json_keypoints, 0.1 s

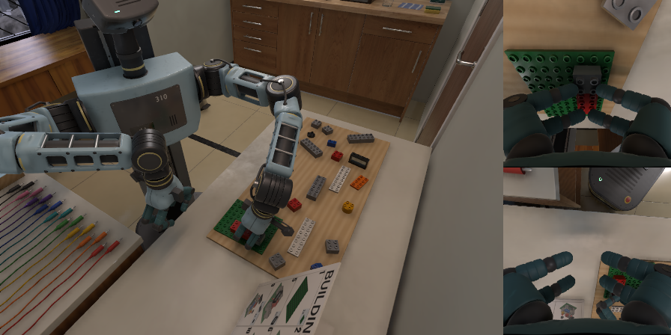R 403 -74 875, 0 0 -100, -50 86 0, 32, tips 19 -24 109, 19 24 109, -19 24 109, -19 -24 109. L 503 92 794, -26 -13 -96, 45 -89 0, 20, tips 19 18 109, 19 -18 110, -19 -10 107, -19 9 106. Base. Camera 870 -124 1451, -61 38 -69, 54 84 -2
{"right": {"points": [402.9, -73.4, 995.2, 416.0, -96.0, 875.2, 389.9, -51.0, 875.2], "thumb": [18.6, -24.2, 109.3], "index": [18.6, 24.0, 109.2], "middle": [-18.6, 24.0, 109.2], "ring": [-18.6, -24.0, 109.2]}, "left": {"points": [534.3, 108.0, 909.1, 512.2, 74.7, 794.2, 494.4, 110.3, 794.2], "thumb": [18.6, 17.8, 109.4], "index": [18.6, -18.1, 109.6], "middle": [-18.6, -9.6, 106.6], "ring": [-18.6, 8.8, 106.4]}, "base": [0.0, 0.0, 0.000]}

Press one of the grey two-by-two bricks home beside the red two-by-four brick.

{"right": {"points": [403.0, -73.3, 995.1, 416.2, -96.2, 875.1, 389.9, -50.9, 875.0], "thumb": [18.6, -24.4, 109.3], "index": [18.6, 24.3, 109.3], "middle": [-18.6, 24.3, 109.3], "ring": [-18.6, -24.3, 109.3]}, "left": {"points": [533.6, 107.6, 901.6, 507.9, 81.2, 786.7, 496.7, 103.6, 786.8], "thumb": [18.6, 13.7, 107.3], "index": [18.6, -10.1, 105.1], "middle": [-18.6, -8.1, 106.1], "ring": [-18.6, 9.1, 106.6]}}
